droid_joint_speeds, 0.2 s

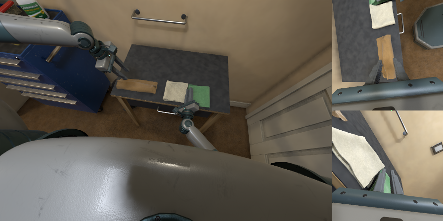R joints -1 13 -46 101 109 49 -148, 577 -72 804, 99 -2 -12, 8 -64 76, 16. L joints 104 63 -125 121 81 -48 -34, 538 303 941, 20 -26 -94, -98 0 -21, 39. Torso joints 770. Base. Camera 113 11 1472, 41 6 -91, 15 -99 0

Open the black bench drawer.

[-0.03, -0.07, 0.05, 0.00, 0.01, -0.03, 0.30, 0.88, 0.00, 0.00, 0.00, 0.00, 0.00, 0.00, 0.00, 0.69, 0.000, 0.000, 0.000, 0.00]
